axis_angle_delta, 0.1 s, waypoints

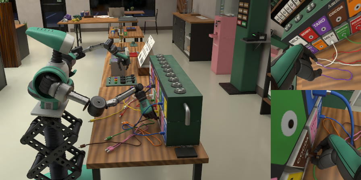R 667 -115 60, 53 16 -83, -4 -98 -21, 4, tips 16 33 124, 16 58 125, 7 45 63, -10 43 56, -22 42 50. L 468 332 262, 1 -1 -100, -98 -17 -1, 13, tips 15 -27 124, 15 -67 125, 7 -43 74, -10 -41 66, -21 -39 60. Base. Camera 481 -1735 875, 3 93 -36, 100 -4 -2

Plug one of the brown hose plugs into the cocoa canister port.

right position: 0.5 0.0 0.1; rotation: -0.02 -0.23 -0.97 1.1; gripper: 0.0; thumb: 0.6 3.3 -1.5; index: 0.7 -3.3 -1.8; middle: 0.0 0.0 0.0; ring: 0.0 0.0 0.0; little: 0.1 -0.1 0.0
left position: 0.2 0.0 -0.1; rotation: -0.30 0.12 0.95 0.5; thumb: 0.0 0.1 0.0; index: 0.0 0.0 0.0; middle: 0.0 0.0 0.0; ring: 0.0 0.0 0.0; little: 0.0 0.0 0.0
base: 0.0 0.0 0.0
